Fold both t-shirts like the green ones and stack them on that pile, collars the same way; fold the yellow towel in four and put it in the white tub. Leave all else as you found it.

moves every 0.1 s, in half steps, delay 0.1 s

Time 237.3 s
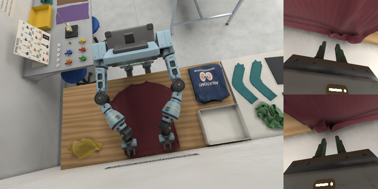C571 R457801230511569428599500514030e407755331 L530803241511569428599500515030e550755351

R474452526510500501500 L517450533510500501500
R467462530512500502500e454468499 L523460538512500502500
R465462533512500502500 L528460543512500502500
R460468541514500502500 L533464551514500502500
R455472546514500502500 L538468558514500502500
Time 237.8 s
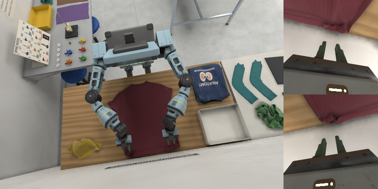C571 R449789238510575435599500515030e393746330 L536790251510576435599499515030e563746355

R450476551514500502500 L543472565514500502500
R445480555514500502500 L546478571514500502500
R441484560512500502500e430482522 L551482576512500502500e570480549
R440490562512500502500e429484526 L553488579512500502500
R450496553512500502500e444492524 L545494567510500501500
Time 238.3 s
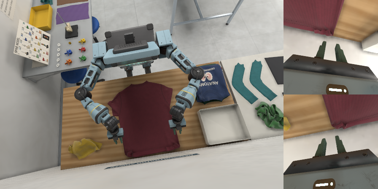C571 R434783253508583444599500515030e375741335 L548783270509583444599499515030e581740366

R464498537508500501500e461496519 L533498549508500501500
R481502517 L517500525
R493504505 L505502507
L500502498502500500500
hold
